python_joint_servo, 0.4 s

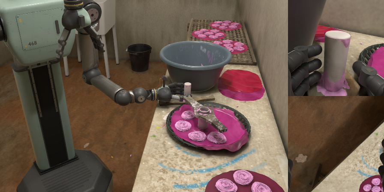R joints 146 2 -118 86 -70 58 80, 486 13 414, 0 0 -100, 0 100 0, 126, tips 0 -75 145, 23 74 147, 0 74 147, -23 74 147. L joints -9 -1 5 103 63 -6 88, 443 549 54, 37 92 -8, 93 -37 1, 45, tips 0 34 145, 23 -29 146, 0 -29 146, -23 -29 146. Torso joints 679. Camera 1435 -361 798, -72 48 -49, 56 82 -2
right.servo_j([2.552, 0.033, -2.063, 1.503, -1.224, 1.005, 1.397])
right.gripper.move(0.126)
right.move_thumb(0.000, -0.075, 0.145)
right.move_index(0.023, 0.074, 0.147)
right.move_middle(0.000, 0.074, 0.147)
right.move_ring(-0.023, 0.074, 0.147)
left.servo_j([-0.162, -0.016, 0.094, 1.789, 1.095, -0.099, 1.534])
left.gripper.move(0.045)
left.move_thumb(0.000, 0.034, 0.145)
left.move_index(0.023, -0.029, 0.146)
left.move_middle(0.000, -0.029, 0.146)
left.move_ring(-0.023, -0.029, 0.146)
torso.move(0.679)

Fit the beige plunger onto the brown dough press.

left.servo_j([-0.159, -0.013, 0.098, 1.785, 1.091, -0.102, 1.537])
left.gripper.move(0.044)
left.move_thumb(0.000, 0.031, 0.145)
left.move_index(0.023, -0.027, 0.146)
left.move_middle(0.000, -0.027, 0.146)
left.move_ring(-0.023, -0.027, 0.146)
